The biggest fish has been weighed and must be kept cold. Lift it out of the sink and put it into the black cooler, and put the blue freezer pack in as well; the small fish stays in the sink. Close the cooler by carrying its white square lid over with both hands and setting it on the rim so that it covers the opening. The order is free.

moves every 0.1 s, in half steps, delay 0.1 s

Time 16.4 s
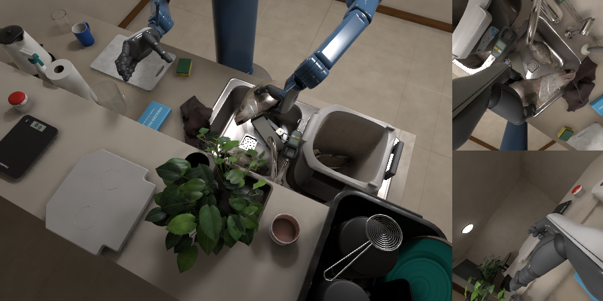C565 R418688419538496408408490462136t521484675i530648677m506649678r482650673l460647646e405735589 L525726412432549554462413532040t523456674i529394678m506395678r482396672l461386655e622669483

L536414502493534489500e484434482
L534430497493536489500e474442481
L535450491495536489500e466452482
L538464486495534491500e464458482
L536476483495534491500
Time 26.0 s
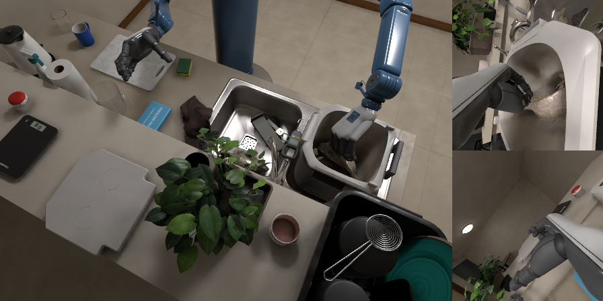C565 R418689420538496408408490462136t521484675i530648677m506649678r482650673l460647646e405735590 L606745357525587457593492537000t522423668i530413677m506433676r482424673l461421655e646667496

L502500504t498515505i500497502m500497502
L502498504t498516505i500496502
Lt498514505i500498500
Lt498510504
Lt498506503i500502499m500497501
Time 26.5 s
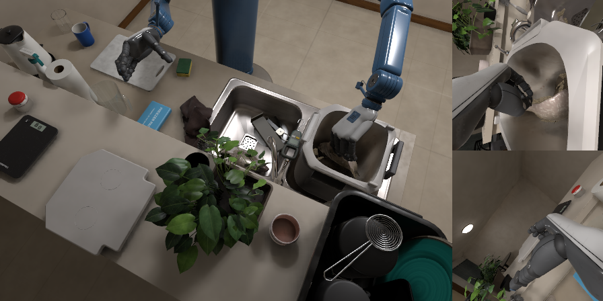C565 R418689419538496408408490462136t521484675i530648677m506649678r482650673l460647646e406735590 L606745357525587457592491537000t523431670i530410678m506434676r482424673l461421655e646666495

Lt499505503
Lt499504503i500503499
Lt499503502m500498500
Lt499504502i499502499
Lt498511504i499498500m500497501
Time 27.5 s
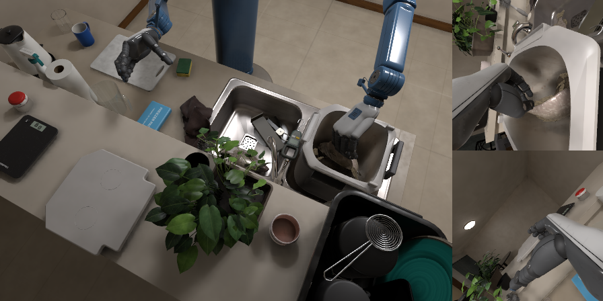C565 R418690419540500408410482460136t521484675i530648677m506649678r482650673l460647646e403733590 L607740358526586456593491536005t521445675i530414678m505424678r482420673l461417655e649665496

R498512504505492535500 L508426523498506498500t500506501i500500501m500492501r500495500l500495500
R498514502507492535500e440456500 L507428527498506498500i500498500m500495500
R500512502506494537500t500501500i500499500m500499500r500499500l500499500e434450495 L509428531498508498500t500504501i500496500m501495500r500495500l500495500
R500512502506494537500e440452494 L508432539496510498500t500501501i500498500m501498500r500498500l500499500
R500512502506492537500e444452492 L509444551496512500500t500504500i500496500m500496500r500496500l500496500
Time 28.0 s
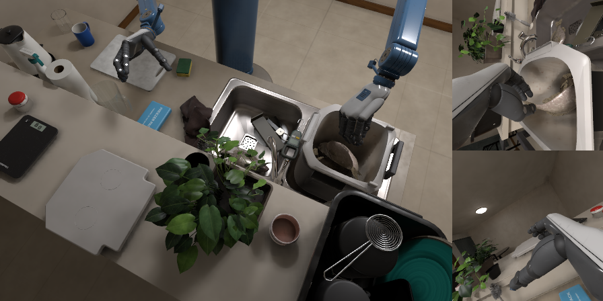C565 R417695419542521412424455453136t521486675i530647677m506649678r482649673l460646646e386719593 L608720365525584451595489529022t521455677i530412678m506412678r482411673l461408655e660654504

R500512502506492537500m500499500e445450490 L512456565496514502500t500502500i500498500m500499500r500498500l500498500
R502512502506492537500e443448486 L511466573496514502500t500505500i500496500m500496500r500496500l500495500
R502512502507494535500e445446484 L509472575496516502500t500501500i500499500m500499500r500499500l500499500
R500510500507494535500e445444482 L506478577496516504500t500504500i500496500m500496500r500496500l500496500
R500510500506492537500t500501501i500499501m500499500r500499500l500500501e446440481 L506480577498516504500t500501500i500499500m500499500r500499500l500499500
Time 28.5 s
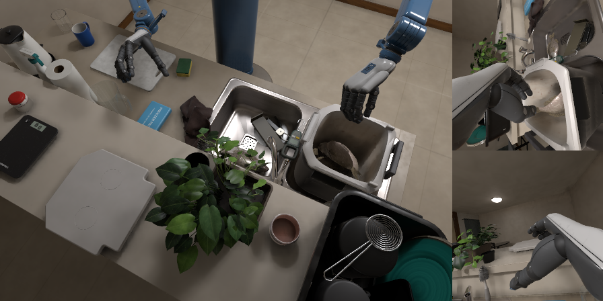C565 R417699419539538416444438446136t521486675i530647677m506648678r482649673l460646646e375708592 L610712381518581445598490518029t521459677i530409678m506408678r482408673l461405655e671652516

R502512500506492537500e446438479 L506482579498516504500t500504500i500496500m500496500r500496500l500496500
R502514502506492537500t500501500e448436475 L504482579498518502500t500501500i500499500m500499500r500499500l500499500
R502512502506492537500e452438473 L500488578496518502500t501504500i500496500m500496500r500496500l500496500
R502512500506492537500r500499500e458446474 L492490578498518500500t501501500i500499500m500499500r500499500l500499500
R504512500505494535500e465454472 L488494577498518498500t500504500i500496500m500496500r500496500l500496500
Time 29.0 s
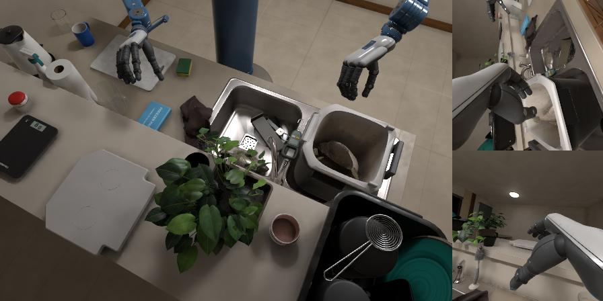C565 R416704419529554421471426439136t521486675i530646678m506647678r482648673l460646646e363693588 L609708401508579439600492504038t521463677i530404678m506404678r482403673l461400655e682653532

R502514500505494535500e469456473 L482496577498520498500t500501500i500499500m500499500r500499500l500499500
R502514500506492537500e471456473 L478500576498520498500t500504500i500496500m500496500r500496500l500496500
R502514500506492537500t500501501i500499500m500499500l500499501e471456471 L474500576498518496500t500502500i500499500m500499500r500499500l500499500
R502518502509492535500e471454469 L473504574498518496500t500505500i500496500m500496500r500496500l500496500
R502520504509490535500e473452469 L471504573499520494500t500501500i500499500m500499500r500499500l500499500
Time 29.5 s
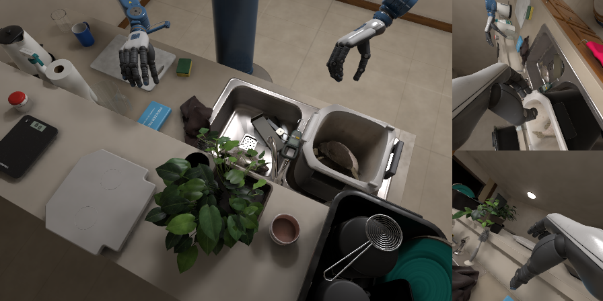C565 R416709418514565425500424435136t521487676i530645678m506647678r482647673l460645647e356681582 L603707420501576435599489488045t521467677i530400678m506400678r482399673l461396655e688653545

R502522504509486535500e475454471 L471504573501520494500t500504500i500496500m500496500r500496500l500496500
R500526504509484533500m500499500r500499500e482470476 L471504573501518494500t500501500i500499500m500499500r500499500l500499500
R498526504511482531500t500501500e490484481 L471504571498518496500t500504500i500496500m500496500r500496500l500496500
R498526504511482529500e494492483 L473502568498518496500t500501500i500499500m500499500r500499500l500499500
R500524504512482525500e494496483 L476504558498516496500t500504500i500496500m500496500r500496500l500496500
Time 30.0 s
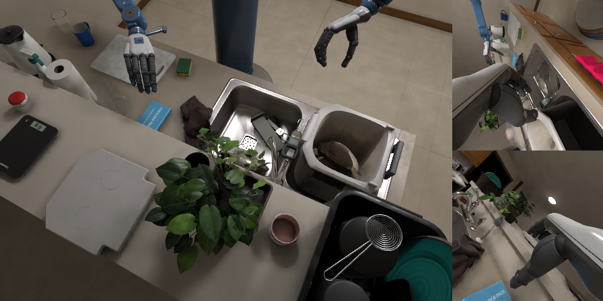C565 R415717419503574432531435431136t521488676i530645678m506646678r482646673l461643648e351673577 L595708438494575434594483472054t521471677i530396678m505396678r482395673l461392655e691652553

R499524506510482521500i500499500m500499500r500499500l500501500e494494483 L481504548500514496500t500501500i500499500m500499500r500499500l499500500
R497524506510482519500e494494483 L484504539500510496500t500503500i500498500m500498500r500498500l500498500
R498524504510482519500e494496481 L487500531500508498500t500505500i500495500m500495500r500496500l500495500
R498522504510482519500e492494477 L489500527500506500500t500509500i500492500m500492500r500492500l500491500
R497524506512480521500e490490475 L496498518500504500500t501510500i500490500m500490500r500490500l500493500
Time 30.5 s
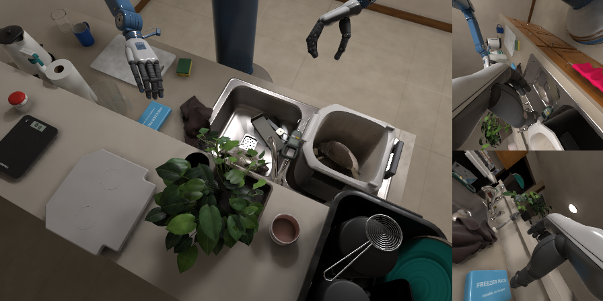C565 R414724419498580439554450432135t521488676i530644678m506645678r482645673l460644648e350671574 L590709449490574434591479463065t521476677i530390678m505390678r482390673l461387655e692652558

R499528506514478523500t500501500m500499500e491494469 Lt501511500i500490500m500490500r500489500l501494500
R500530504514476523500e490490461 Lt500511500i500490500m500490500r500490500l501493500
R499532506516476524500i500499500r500499500e488486457 L500500502t500511500i500490500m500490500r500490500l501492499
R497534508516476526500e488484455 Lt500511500i500490500m500489500r500490500l500492498
R499532506516476526500e487482450 Li500493500l499492498
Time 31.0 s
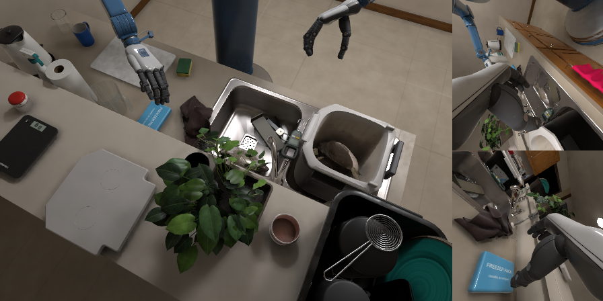C565 R413733420491585449576472441133t521489676i530643678m506644678r482645673l460644648e348669566 L589709450489574434590479462099t521494677i530373678m505373678r482373673l462373655e693652558

R499530506514478523500e491488451 Ll499494498
R497530506514480523500m500499500l500499501e492494455
R499524506512482519500e496500461 Lr500499500l500498499
R499516506509488513500e499504470
R500506504503494506500e500502482
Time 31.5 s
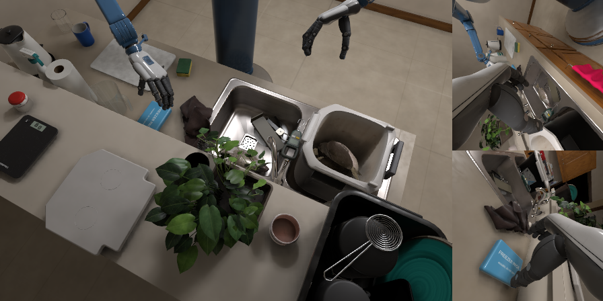C565 R412741421482588456589495455133t521489676i530643678m506643678r482644673l460643648e346666556 L589709450489574434590479462110t521500677i530368678m505368678r482367673l461368653e693652558

R500502504502498502500
hold
Ll499497499
hold
hold
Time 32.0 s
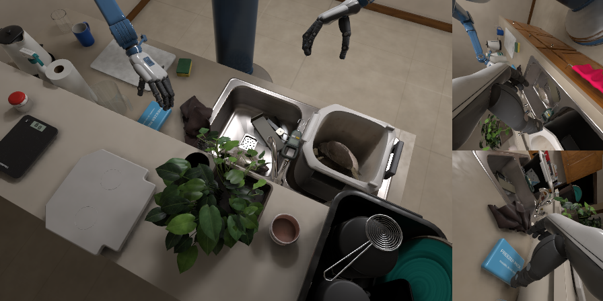C565 R412742422482588457590497456133t521489676i530643678m506643678r482644673l460643648e346667554 L589709450489574434590479462110t521500677i530368678m505368678r482367673l461367653e693652558

R502496504 L502500502
R504494504
L502500502
hold
hold
R494514497e505518494
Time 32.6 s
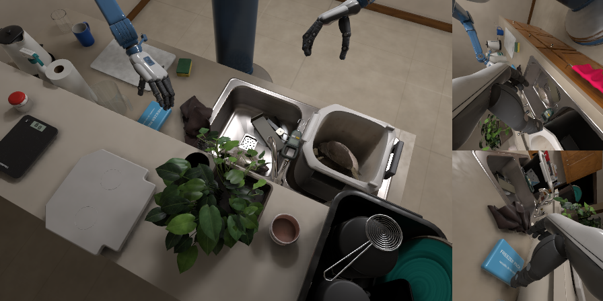C565 R412742422482588457590497456133t521489676i530643678m506643678r482644673l460643648e346667554 L589710450489574434590479462110t521500677i530368678m505368678r482367673l461365652e693652558

R487530491e511540495
R481544486e517558496
R480546484e520566498
R481548484e520562496
R483548486e513540489
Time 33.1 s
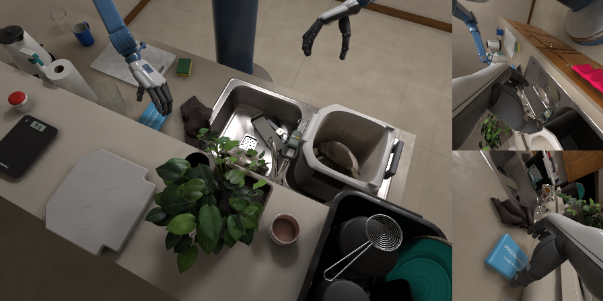C565 R408750419481588457590497456133t521489676i530643678m506643678r482644673l460643648e349677554 L589710450489574434590479462110t521500677i530368678m505368678r482367673l461365652e693652558

R487546489
R491542493
R496536498
R500532502
R500528502
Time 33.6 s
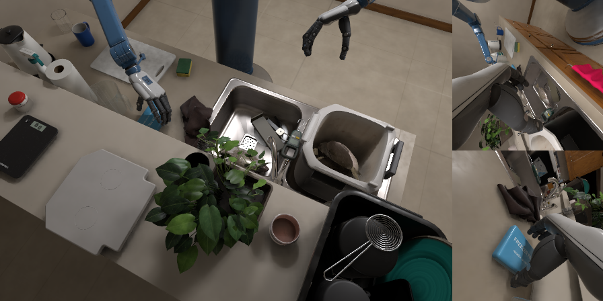C565 R405763415482589457590497456133t521489676i530643678m506643678r482644673l460643648e351683552 L589710450489574434590479462110t521500677i530368678m505368678r482367673l461365652e693652558

R502524504
R500512504
R502502504
hold
Rt500504500i500497500m500498500r500498500l500501500
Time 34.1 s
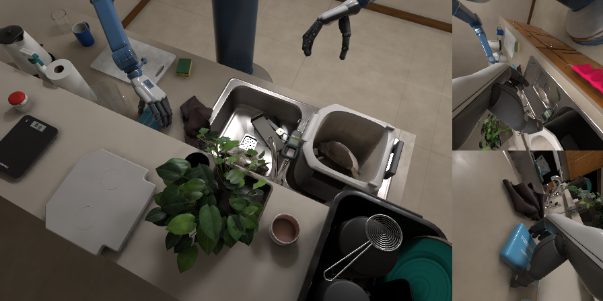C565 R405768415482588457590497456133t521489676i530643678m506643678r482644673l460643648e351685551 L589710450489574434590479462110t521500677i530368678m505368678r482367673l461365652e693652558

Rt500507500i500493500m500494500r500495500l500498501
Rt500510500i500490500m500492500r500492500l500495503
Rt501511500i500489500m500490500r500490500l500494503
Rt501511500i501489500m500490500r500490500l500493503
R500500502t501503501i501489501m500490500r500490500l500492503
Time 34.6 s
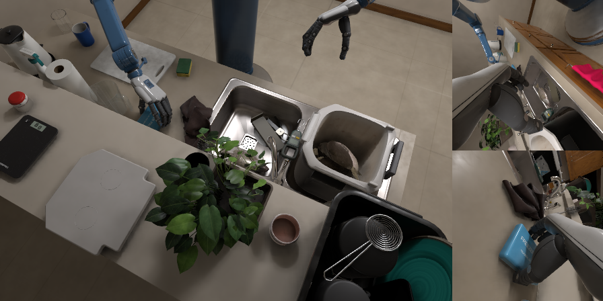C565 R405768415482588457590497456111t521500676i529632677m506632678r483634673l460636651e351685551 L589710450489574434590479462110t521500677i530368678m505368678r482367673l461365652e693652558

Rm500499500r500495500l500491503
Rt501517501i500491501m500498500r500495500
Rt502534500i500486501m500495500
Rt502545496i500480500m500490499
Rt503542497i500478500
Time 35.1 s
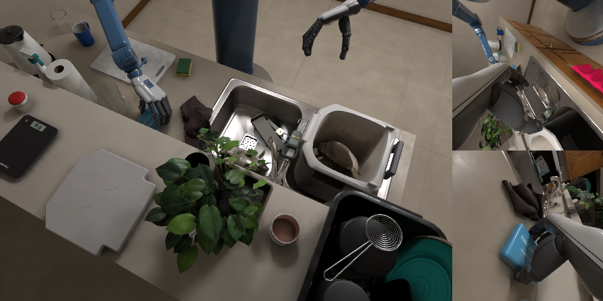C565 R405768415482588457590497456105t520504677i529629678m506630678r483624673l460626655e351685551 L589710450489574434590479462110t521500677i530368678m505368678r482367673l461365652e693652558

Rt503540497i500477500m500488499
Rt503539497i500476500
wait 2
R502482502
R502462502
R506442503
R509428507500502502500
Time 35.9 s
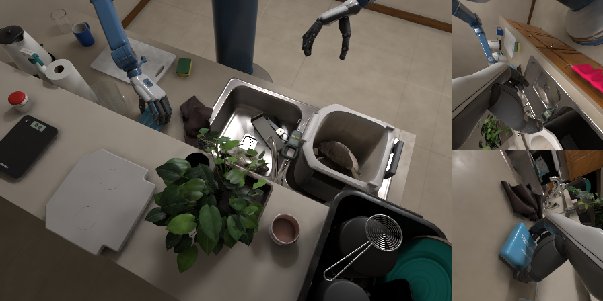C565 R405765415482588457590497456104t522505677i530630678m506631678r483624673l460626655e351684552 L589710450489575434590479462110t521500677i530368678m505368678r482367673l461365652e693652558

R521420512e501500506
R531416515502504502500e511524509
R534418518504506502500e512526501
R533418515502506502500e503506494
R529432515502504502500e497494488
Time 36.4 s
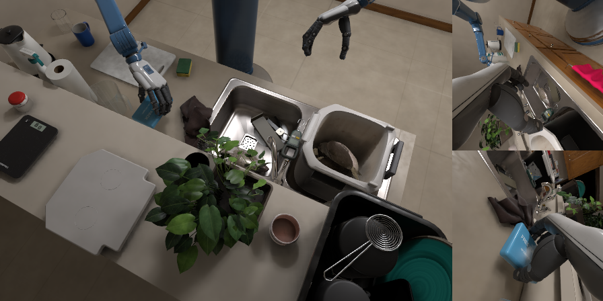C565 R410747418480589459588499453104t522505677i530630678m506631678r483624673l460626655e352686555 L589709450489574434590479462110t521500677i530368678m505368678r482367673l461365652e693652558

R521450512502504502500e495492485
R511472507
hold
hold
R524482498500504498500
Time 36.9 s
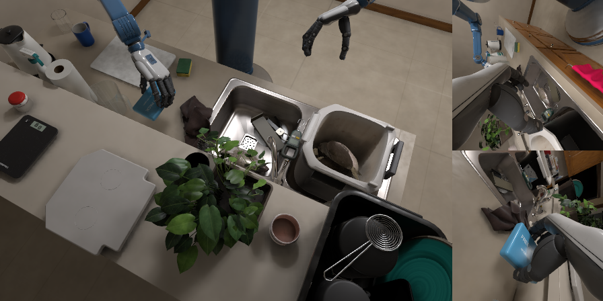C565 R414737420478589461587500451104t522505677i530630678m506631678r483624673l460626655e352685554 L589710450489574434590479462110t521500677i530368678m505368678r482367673l461365652e693652558

R549470493502510496500
R576456487505516492500
R592448485505520490500
R602442484505522488500
R600444484505522488500
